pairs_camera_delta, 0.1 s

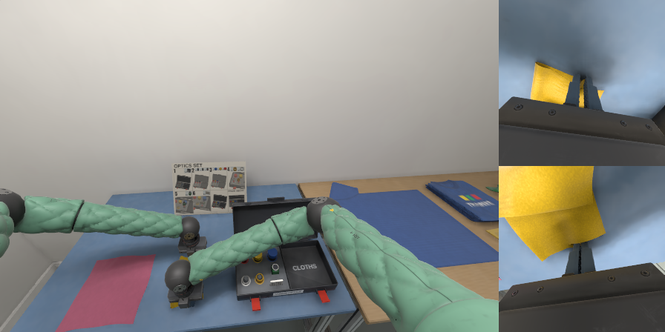R -221 519 703, 0 83 55, 100 -4 7, 2. L -244 420 851, -1 83 55, 100 -3 6, 9. Base. Camera 836, 0 -83 -55

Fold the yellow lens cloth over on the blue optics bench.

R: position x=+0 y=+1 z=+1 rotation rx=+0.0 ry=+0.1 rz=-0.1 grip=+1 | L: position x=-1 y=+1 z=+1 rotation rx=+0.3 ry=+0.0 rz=-0.1 grip=-4
